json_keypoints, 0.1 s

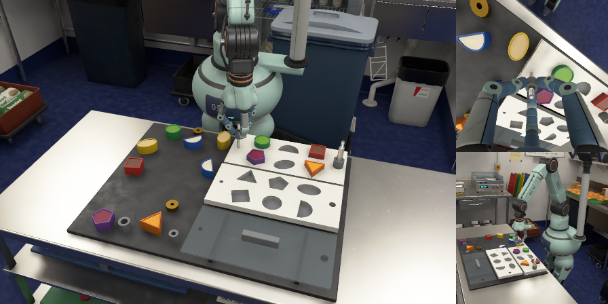R 388 131 91, -1 -1 -100, -4 100 -1, 15, tips 0 -17 146, 14 7 146, -13 7 146. Base. Camera 1255 361 711, -76 -23 -61, -29 96 0
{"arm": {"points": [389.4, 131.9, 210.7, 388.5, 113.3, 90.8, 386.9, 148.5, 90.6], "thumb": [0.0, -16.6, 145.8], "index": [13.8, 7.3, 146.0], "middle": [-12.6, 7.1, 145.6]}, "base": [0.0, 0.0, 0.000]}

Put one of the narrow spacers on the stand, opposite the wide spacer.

{"arm": {"points": [389.1, 131.8, 189.7, 388.2, 120.7, 69.8, 387.3, 141.2, 69.6], "thumb": [0.0, -7.4, 141.0], "index": [-0.1, 0.5, 138.3], "middle": [-0.8, -0.1, 138.4]}}
